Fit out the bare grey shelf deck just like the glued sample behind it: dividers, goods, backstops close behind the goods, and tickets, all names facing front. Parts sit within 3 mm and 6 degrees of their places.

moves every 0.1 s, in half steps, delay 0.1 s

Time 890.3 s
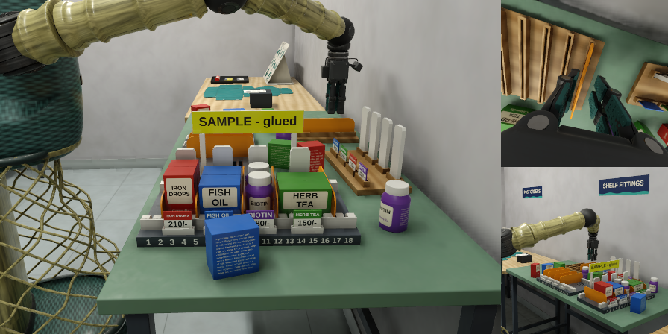C519 R567565584500600500501500400029e485481500

hold
R499508504
R501520506498500498500
R501530506
R499534504
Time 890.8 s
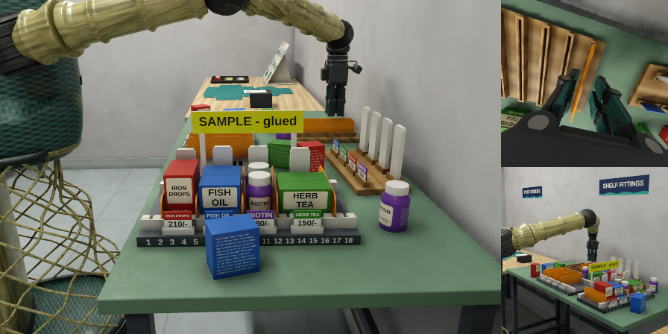C519 R567569585501600499501499400029e486482501

R500540502
R498542500
R500528500
R500508500
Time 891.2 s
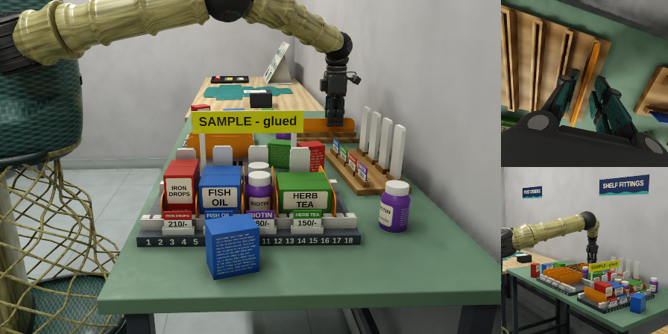C519 R567577585501600499501499400029e486485502

hold
R498500500500498500470
R500500500e501506496
R500500500500500500500e501506496
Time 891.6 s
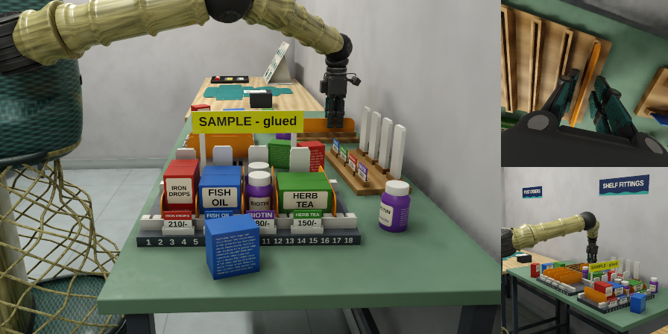C519 R567577585501600499502499400023e486486502

hold
hold
hold
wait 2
R500480502
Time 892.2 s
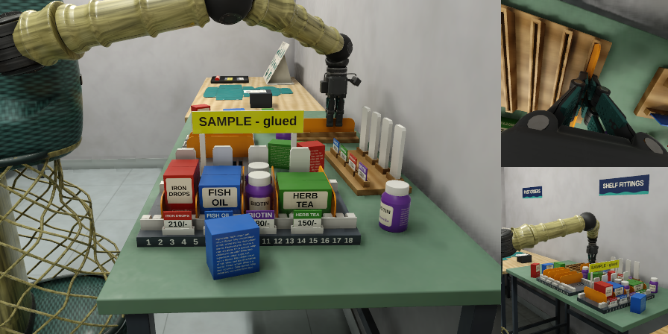C519 R567577585501600499501499400002e487486502

R498458502
R498432502
R494418497e490464486
R482422485e488462470
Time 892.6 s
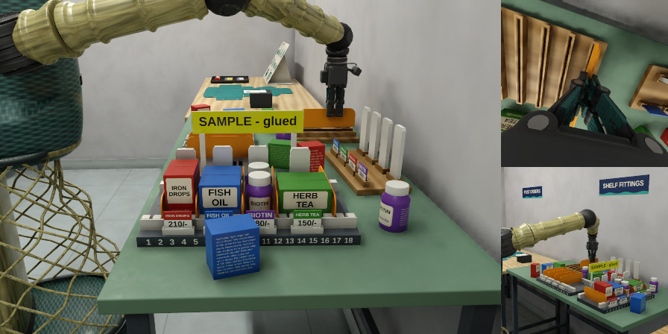C519 R567567585501600499501499400002e486482501

R466434467e484460447
R445452445
R428466427
R419480417e464470388
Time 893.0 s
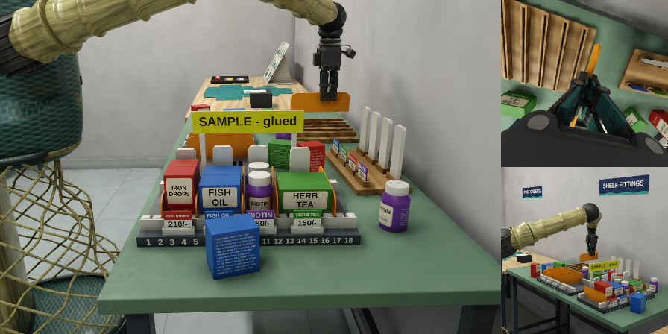C519 R558555576502600499501499400002e482473489

R416490415e462482387
R416498413e458490389
R414502412e453494392
R414502412498498502500e451502394
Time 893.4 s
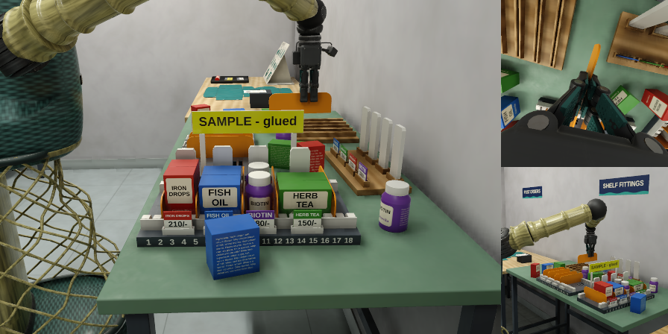C519 R537553555502600500501500400002e470467459

R414502414e447508395
R416504413e442514396
R414504411e438522398
R416502413e436526402
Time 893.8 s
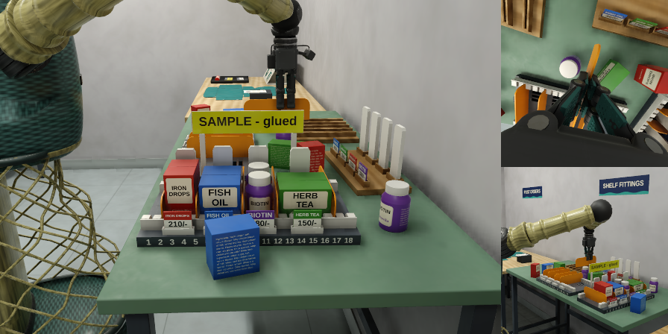C519 R521554539502600500502500400002e461469441

R416504413e432538401
R414504412e426552400
R414508412
R418514413
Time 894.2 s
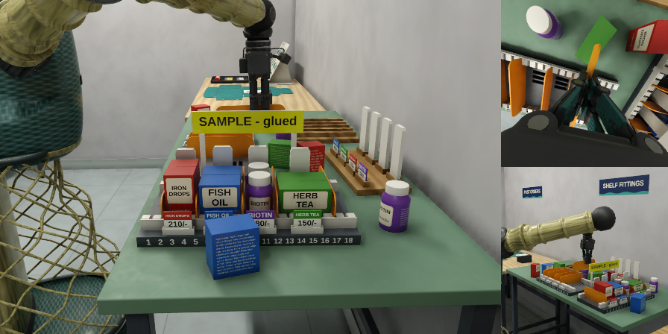C519 R502554520502600500502500400002e445478419

R421522418
R433536432
R449546448
R472548472
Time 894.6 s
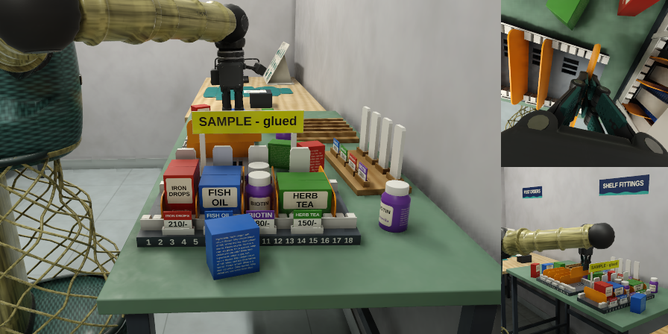C519 R487560504501600500503500400002e427495401

R489542490
R496526499
R498510500
hold
